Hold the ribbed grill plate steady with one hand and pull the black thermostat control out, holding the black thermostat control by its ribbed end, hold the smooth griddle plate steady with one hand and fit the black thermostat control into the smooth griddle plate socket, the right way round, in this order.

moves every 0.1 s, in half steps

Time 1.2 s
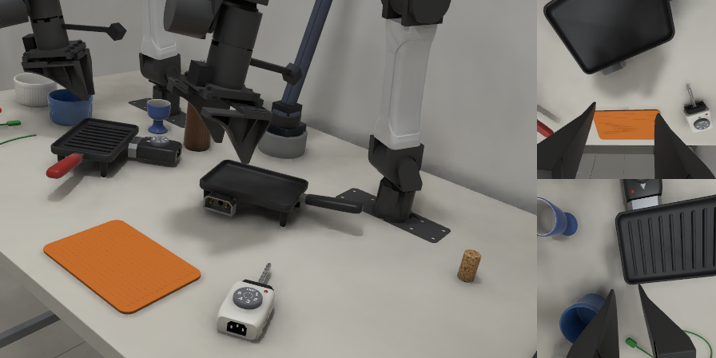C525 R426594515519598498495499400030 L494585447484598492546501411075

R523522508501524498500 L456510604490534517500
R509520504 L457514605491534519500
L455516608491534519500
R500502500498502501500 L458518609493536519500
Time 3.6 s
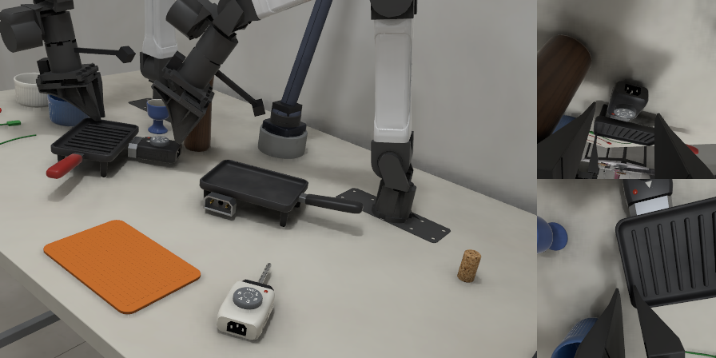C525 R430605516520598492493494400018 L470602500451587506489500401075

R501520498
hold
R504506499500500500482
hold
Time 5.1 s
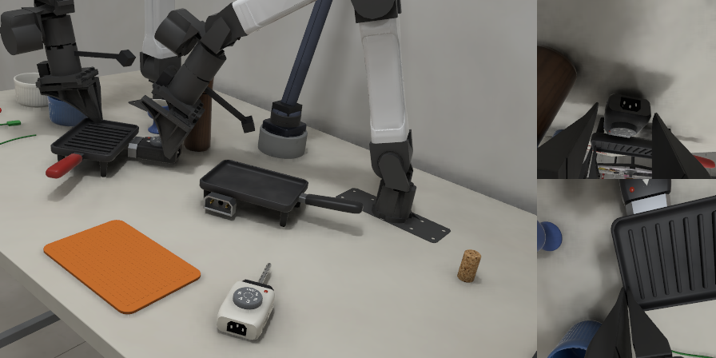C525 R429607516518598492494493400004 L466610499452588507481498402069

R463570562538496525500 L486520502
hold
L494500502501502502500
L494500502501502502460
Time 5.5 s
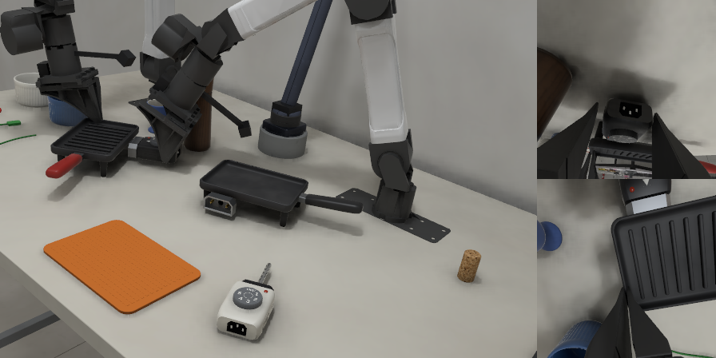C525 R429607516518598492494494400004 L464612499452587507481497402068

L496502499500500500460
L498502501502500499460
L496502501502500499490
L497502503502502499490
L496502501502502499490
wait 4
R435572556537502537500 L555520489495502474500
R406576551537506550500 L616538476490504449500
R380578546536510563500 L675546458483504424500
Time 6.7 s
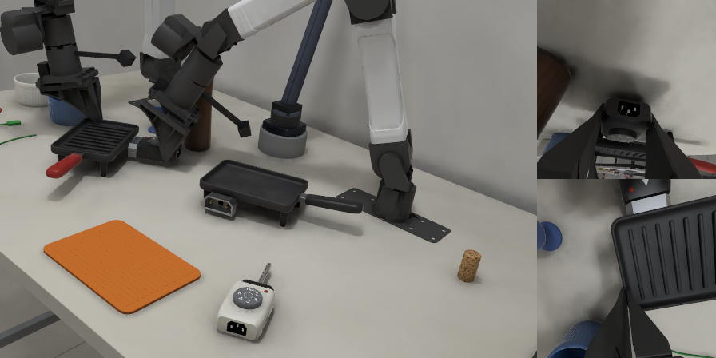C525 R428607516517598493493494400004 L466613499453588507480497402055

R358578542534514571500 L728548445479504402500
R354578541535514573500 L755550439477504394500
R354578541 L773552437476504392500
L794554431475504389500
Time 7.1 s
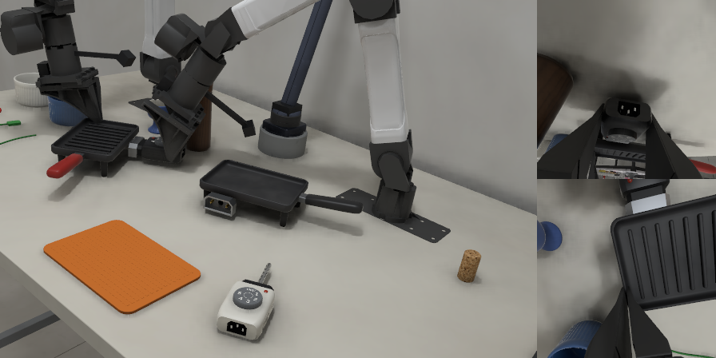C525 R428607516517598493493494400004 L469613499456589507480498402055

L808554429472504385500
L813552425470504384500
L811552424
L746548438477504409500
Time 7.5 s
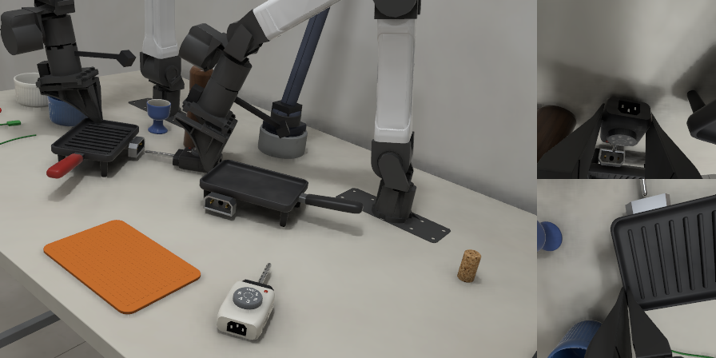C525 R428607516517598493493494400004 L488614495470595504478497402054

L621536466488500458500
L542528488497500488500
R362576542534512569500 L496512499501498510500
R407576553537504550500 L471492506505498524500
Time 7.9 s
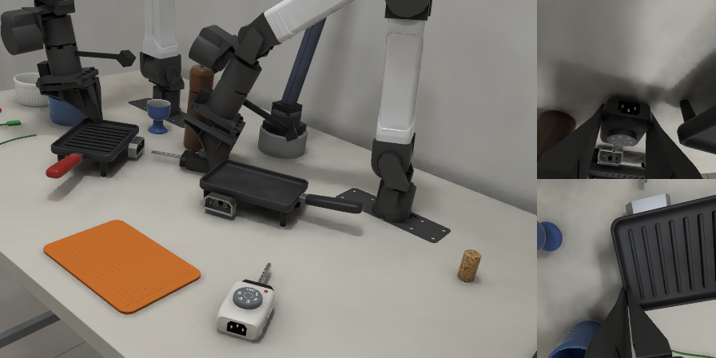C525 R428607516517598493493494400004 L488614495464593505480497402055

R452574565539496529500 L459476509506498529500
R462570565538494525500 L472470510505498524500
R464568564537496523500 L484470509
R464568564
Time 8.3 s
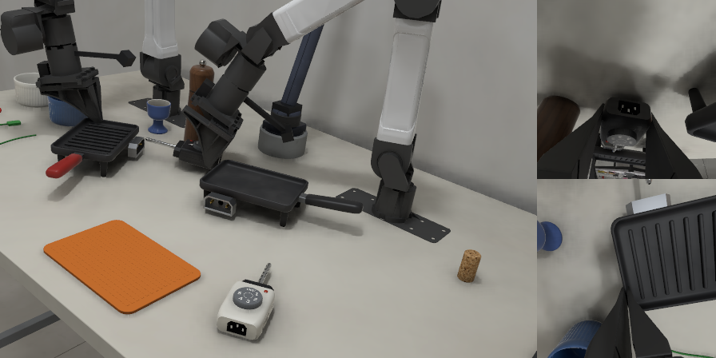C525 R429607516518598493493494400004 L484611496453588507481498402055

L492486502
hold
hold
R481536534520498511500 L487480491497510503500
R495508512505500503526 L480472479494520500500
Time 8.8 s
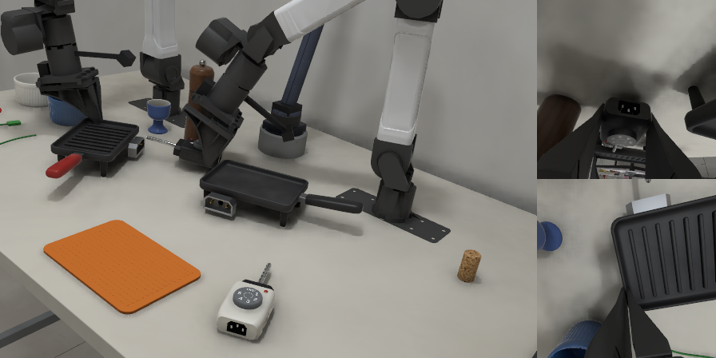C525 R429606516518598492493493400004 L484611495454588507479497402055

R498504507501500502500 L470468473493538496500
R494506508 L463474473492554494500
R491498507502500506500 L464486481495564495500
R489486505 L468494488496570495500
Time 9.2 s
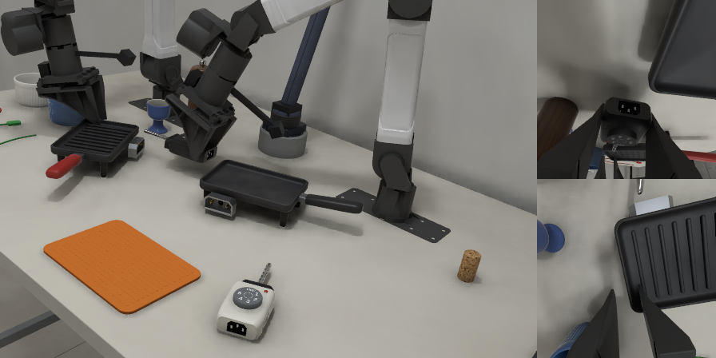C525 R430606516520598492493493401030 L480607490462591516448494415055

R489470505 L471498492498572492500
R487458504 L469500492498572494500
R489458505 L469500492498572494500
R493468504 L469502492498570494500
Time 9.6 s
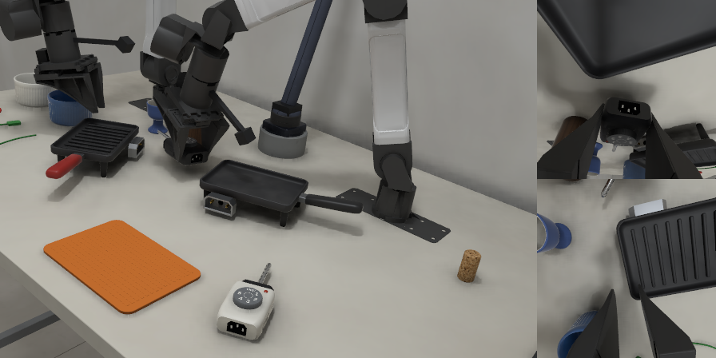C525 R429599517519598492493493401030 L475608488480594528413497450055

L463504487501566496500
R495492504 L460510482503556497500
L459514478504540501500
L466520482505526503500
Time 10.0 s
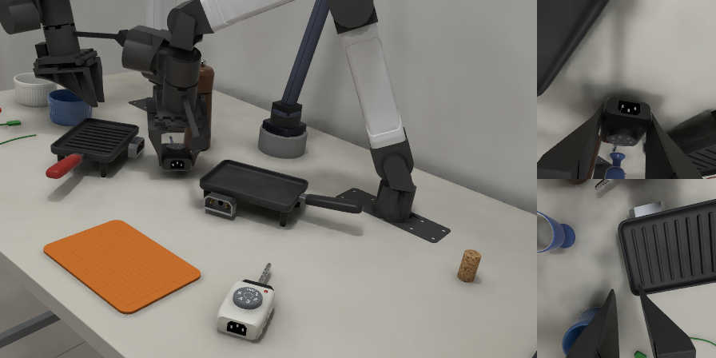C525 R429597517519598492493493400030 L469611485495594533401500486055

L478522489
L489522497504504501521
hold
L496510501
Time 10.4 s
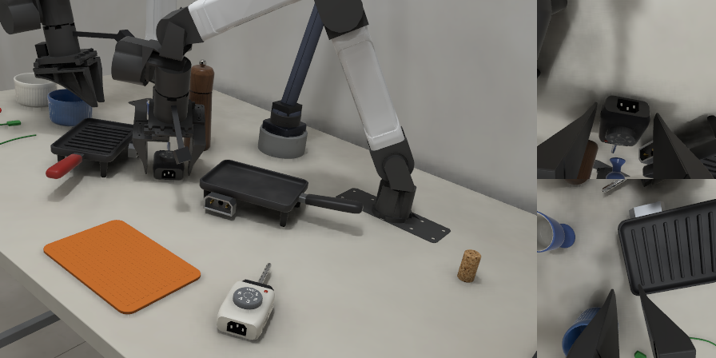C525 R429597517519598492493493401030 L466614483496593535400499492072

hold
L500506500
L500492500
L502476499
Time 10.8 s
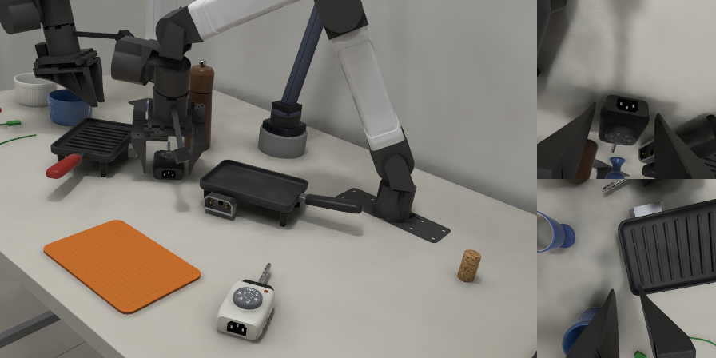C525 R429597517519598492493493401030 L466613483496593535400499491075

L502458499499494498500
L506446500498482494500
L513454496496450487500
L524472495494422477500
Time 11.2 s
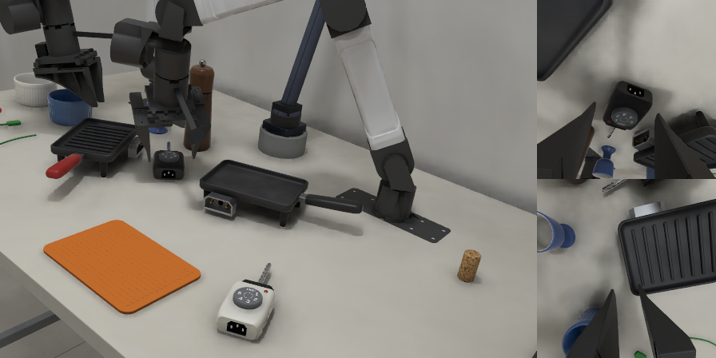C525 R429597517519598492493493401030 L468606483496594534403505476075

L530486496492406471500
L530486496492400471500
L525490501492400471500
L522492504492398471500
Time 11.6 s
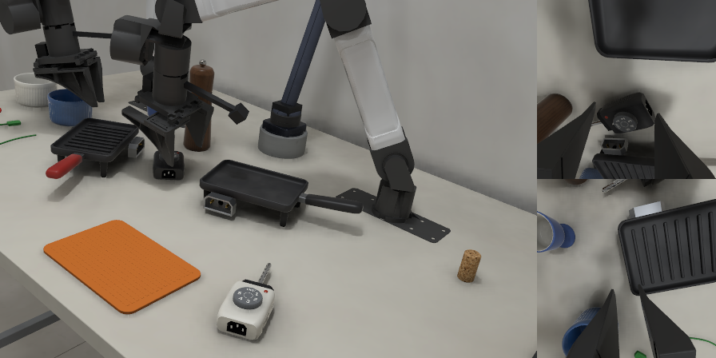C525 R429597517519598492493493401030 L474605483496596526441519422075

L514492504491398475500
L507494504492398477500
L504496507492398477500
L500498508490396478500
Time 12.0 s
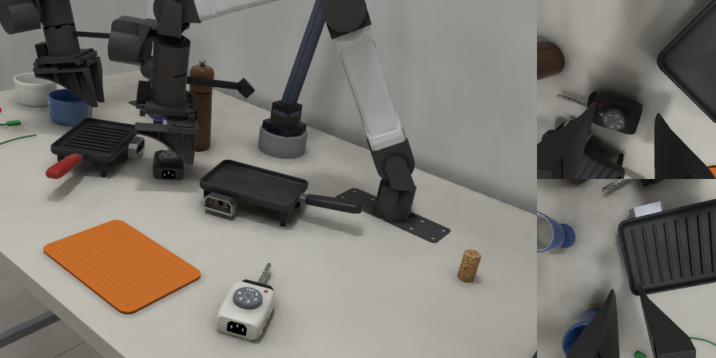C525 R429597517519598492493493401030 L476603484496598518509519402075

L496500507490396480500
L489502505489396484500
L483504499490396486500
L479504493489396489500
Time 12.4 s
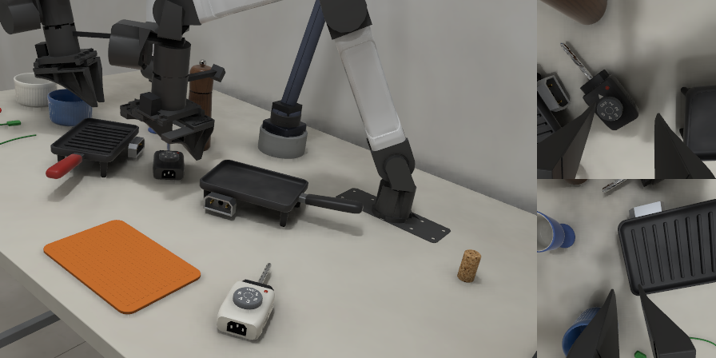C525 R429597517519598492493493401030 L473604486498600509578507438075

L473502491489394491500
L473502491490400493500
L477500492490416494500
L483500492493436496500
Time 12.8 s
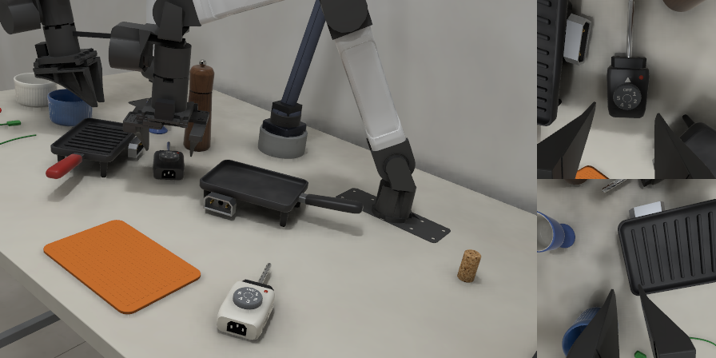C525 R429597517519598492493493401030 L468605485500600502600500496075

L491498490495462497500
hold
hold
hold
L505508503499498498500
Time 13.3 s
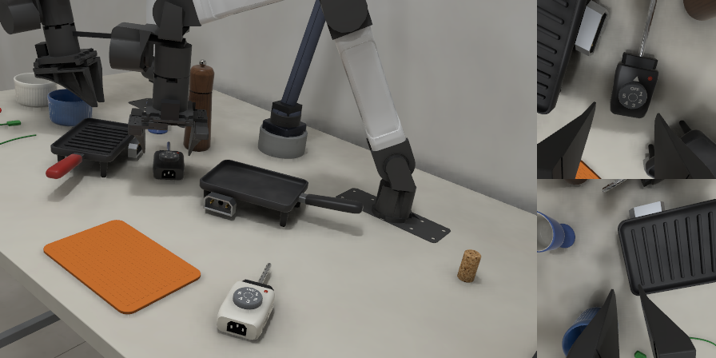C525 R429597517519598492493493401030 L467605484501600501600499507075

L509520504501498496500
L509534502
L505542503
L502544501
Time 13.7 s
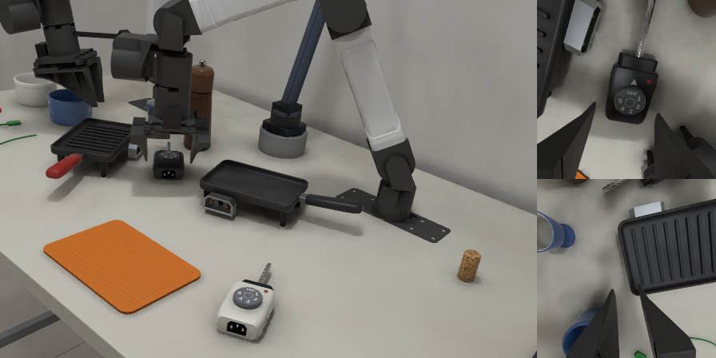C525 R429597517519598492493493401030 L468610485502600501600498507075

L502538501
L502524501
L502512501500498500500
L501506502
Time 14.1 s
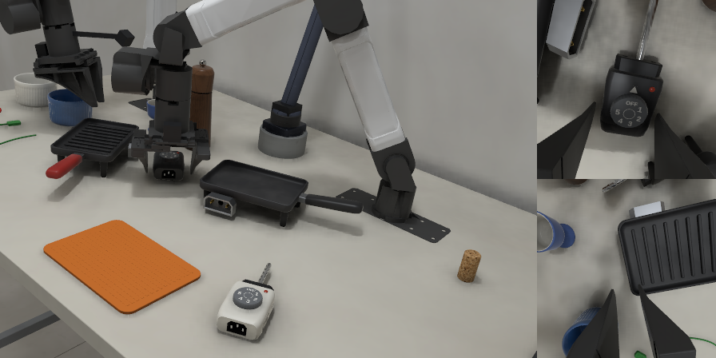C525 R429597517519598492493493401030 L468614484502600501600498507075

L501504502502500499460
L501502502502500499460
L499502504500500500460
L499502504500500500460
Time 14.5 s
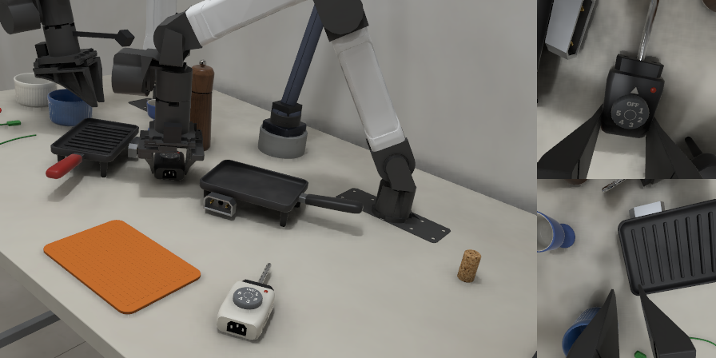C525 R429597517519598492493493401030 L469614485502600501600498508055

L498502501500500500490
L498502501500500500490
L499502502500500500490
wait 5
R509492495497492503500 L499490498
R524484483492482502500 L499478490
R547474468484468502500 L500470471501506502500
R566466455478456502500 L499468444501512504500
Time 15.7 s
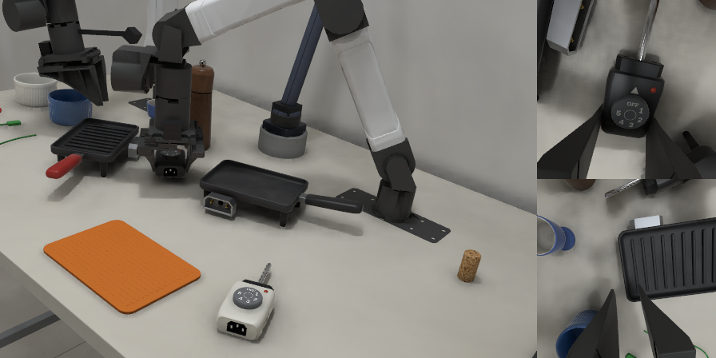C525 R432595514519598490500490401030 L469613483504600501600496508055

R584462443474446503500 L497470416501520504500
R590464436471442502500 L497472399501524504500
R597472431468440498500 L499474392501526504500
R602480434468438496500 L503476393501524502500
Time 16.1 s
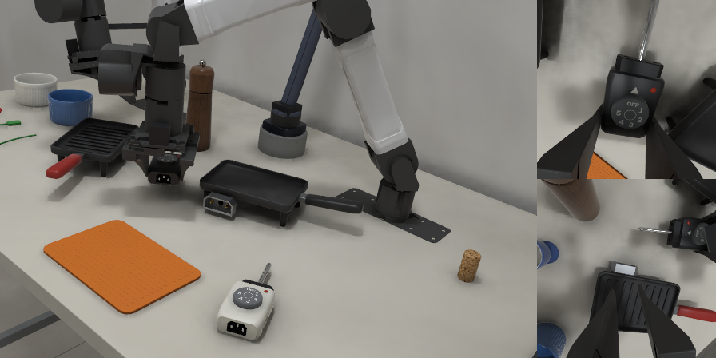C525 R451588501525595479540470413030 L469608464502600501600498492055

R606492435468436496500 L508474394500522500500
R608500435467436495500 L509474392502520499500
R603510436469438494500 L514480392502520499500
R599518437471438492500 L519490395500520500500
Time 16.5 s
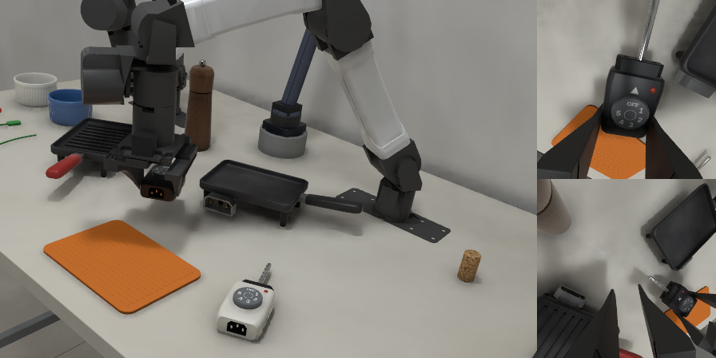C525 R471588488538588472569453445030 L471604443502600501597498478055

R592526443473444493500 L523506402500520500500
R578532453478454494500 L523518411502518501500
R554536470486472496500 L527528418502518499500
R531536483 L527530426502518499500
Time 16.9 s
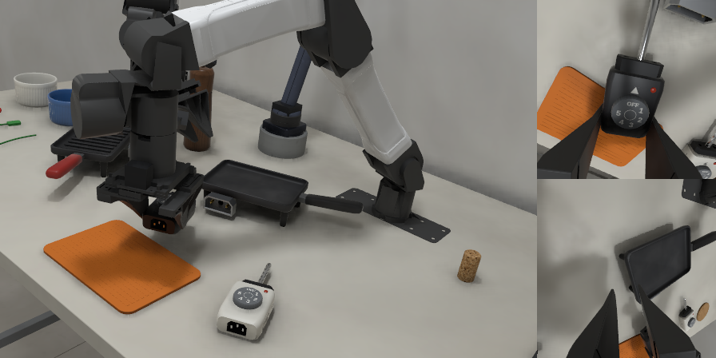C525 R485593480549583472579444475030 L475606427502600501594498467055

R515524494 L525526447501514502500
R506512498 L522518473501510502500
R502506501502498499500 L516512500
L513504515
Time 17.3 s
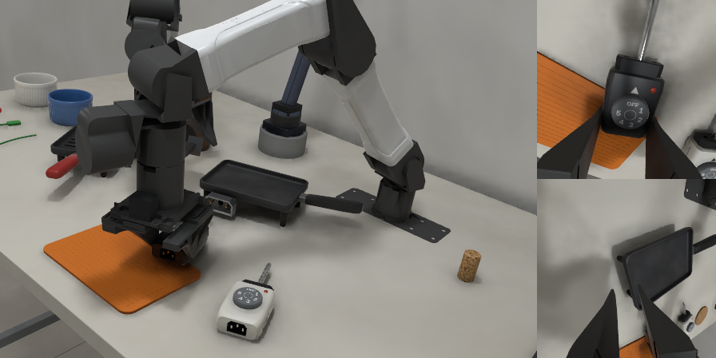C525 R487597478550582472579444477030 L480613419503600501591498458055

L508494514
hold
hold
hold
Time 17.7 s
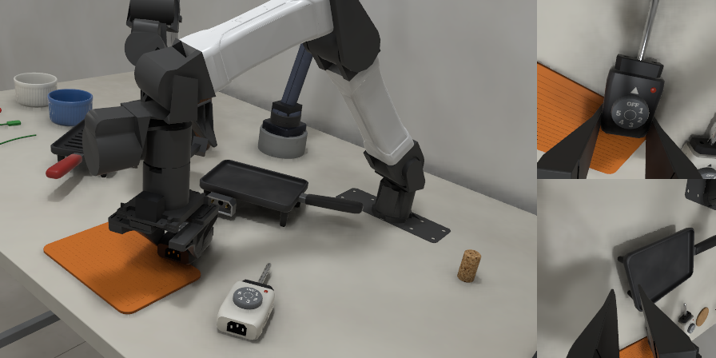C525 R487597478550582473579444477030 L481613420503600501591498458055

R509510495498498501500
R516518491496498501500
R518526491
R516530491498500501500
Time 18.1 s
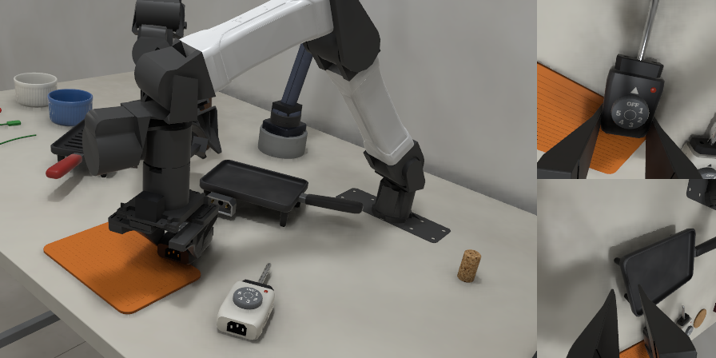C525 R490599477550582471580443479030 L481613420503600501591498458055

R514534492
R513534494
R511532495
R509528495
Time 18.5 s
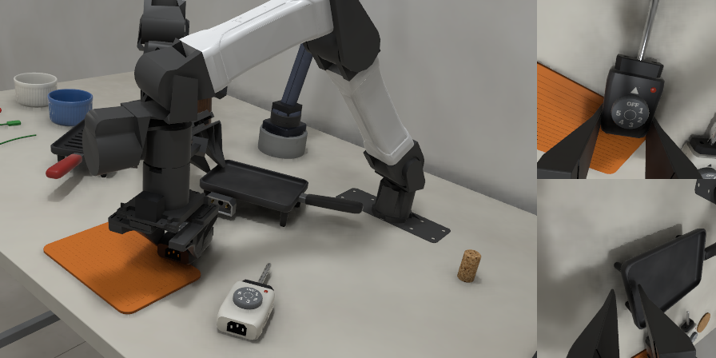C525 R492606475550581471580443480030 L481613420503600501591498458055

R505520496
hold
hold
R501506502500500500496
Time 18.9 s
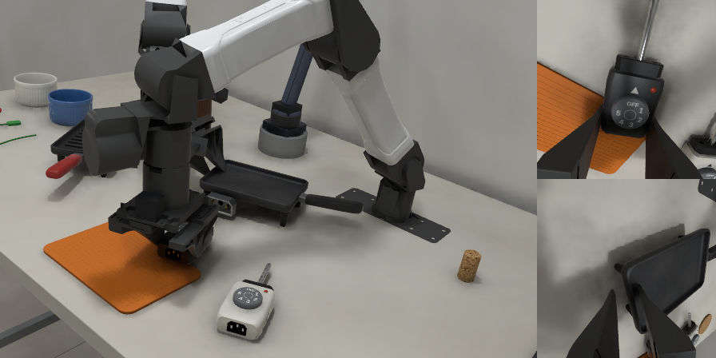C525 R493607475551581471580443480030 L481613420503600501591498458055

hold
R503508503502500501496
R499510504503500503496
R497510503503500503496
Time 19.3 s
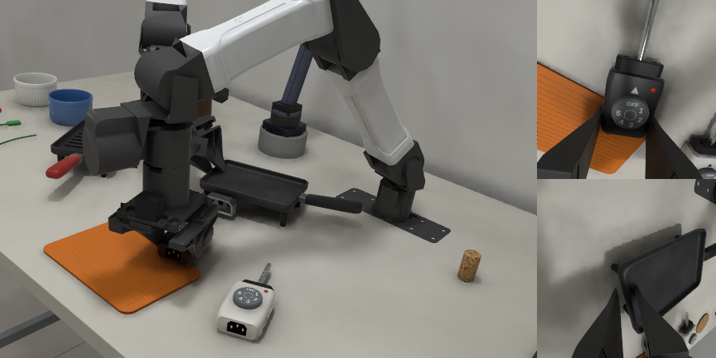C525 R493606474552580470579442481020 L481613420503600501591498458055

R497510505503500503496
R498510507503500503496
R493512504504502505496
R496514507504500505500
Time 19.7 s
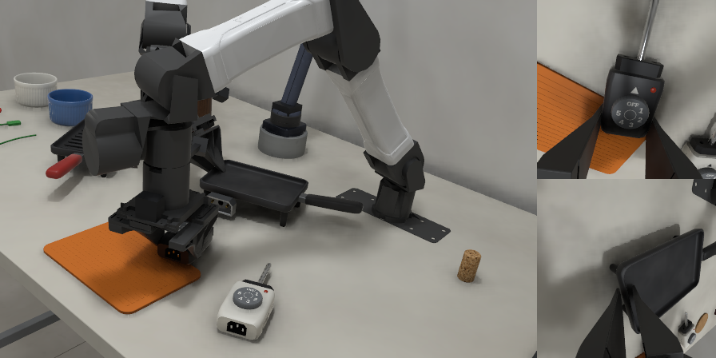C525 R494606474552580470579441481016 L481613420503600501591498458055

R493514506504500505496
hold
hold
R495514505502500506496
